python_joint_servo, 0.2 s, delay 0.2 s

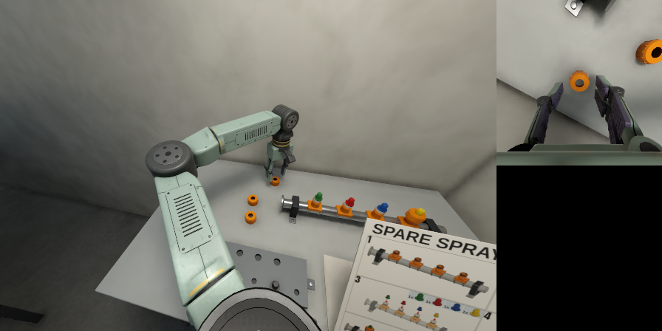R joints -45 101 87 94 79 92 99, 757 -28 58, 0 0 -100, -52 86 0, 56. Torso joints 614. Base. Camera 239 13 533, 75 11 -65, 15 -99 0
arm.servo_j([-0.787, 1.758, 1.513, 1.647, 1.374, 1.614, 1.727])
arm.gripper.move(0.056)
torso.move(0.614)
base.move(0.000, 0.000, 0.000)

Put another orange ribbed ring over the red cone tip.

arm.servo_j([-0.789, 1.724, 1.550, 1.663, 1.411, 1.578, 1.721])
